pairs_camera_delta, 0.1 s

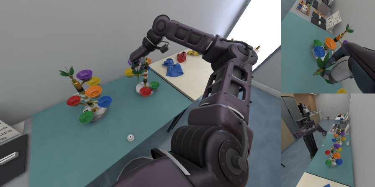R -15 -110 461, 0 66 75, -99 11 -10, 2, tips 13 28 104, 13 48 105, 5 38 53, -8 35 48, -18 35 43. Base. Head -36 49. Camera 658, 0 -65 -76

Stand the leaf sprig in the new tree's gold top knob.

position x=+17 y=-60 z=+38 rotation rx=+0.5 ry=+11.4 rz=+12.6 grip=-2 thumb thumb_x=+2 thumb_y=+14 thumb_z=-5 index index_x=+2 index_y=-13 index_z=-5 middle middle_x=+0 middle_y=+0 middle_z=+0 ring ring_x=+0 ring_y=+0 ring_z=+0 little little_x=+0 little_y=+0 little_z=+0 | base forward=+0 left=+0 turn_left=+0.0 | head pan=+0.1 tilt=+0.0
